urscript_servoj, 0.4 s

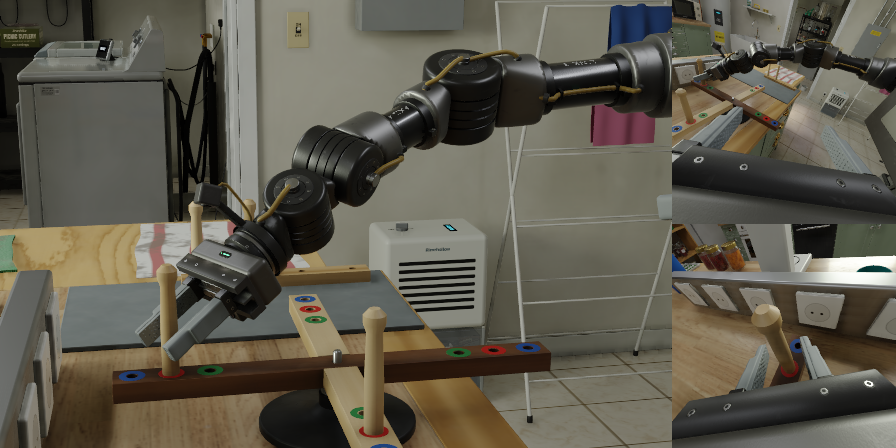R joints 88 9 -111 46 -17 -8 -70, 869 -85 1023, 80 32 -51, 38 -93 0, 44. L joints 37 56 -5 135 -58 20 -88, 423 188 1199, 23 -94 -24, -97 -25 4, 110. Torso joints 769. Camera 1012 909 1389, -30 -92 -24, -95 31 0
servoj([1.5408, 0.1592, -1.9391, 0.8106, -0.3014, -0.1340, -1.2148]) # right
rq_move(152) # right
servoj([0.6506, 0.9784, -0.0852, 2.3572, -1.0124, 0.3505, -1.5370]) # left
rq_move(0) # left
set_torso([0.769])

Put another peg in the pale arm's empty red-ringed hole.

servoj([1.6145, 0.3085, -1.9611, 1.1397, -0.3210, -0.2920, -1.1473]) # right
servoj([0.6499, 0.9782, -0.0849, 2.3601, -1.0120, 0.3487, -1.5357]) # left
